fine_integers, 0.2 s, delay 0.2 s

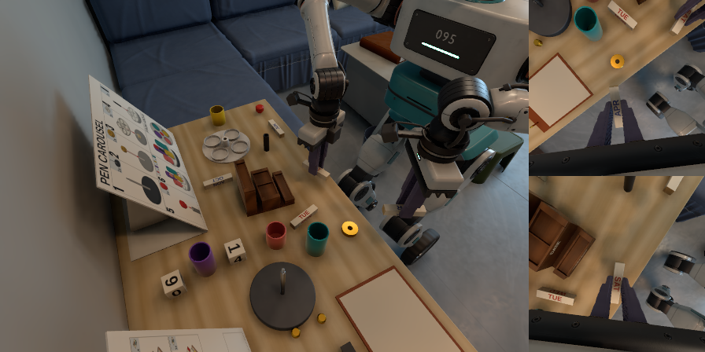R 479 -42 804, 1 1 -100, -98 -22 -1, 17. L 461 210 888, 0 0 -100, -62 -79 0, 17. Base. Camera 890 343 1404, -35 -56 -75, -83 56 -4
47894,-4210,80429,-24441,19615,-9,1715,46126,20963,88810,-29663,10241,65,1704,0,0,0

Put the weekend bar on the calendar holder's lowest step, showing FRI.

44303,-2233,85403,-29083,11927,-27,915,46126,20963,88815,-29661,10240,62,916,-1,0,0
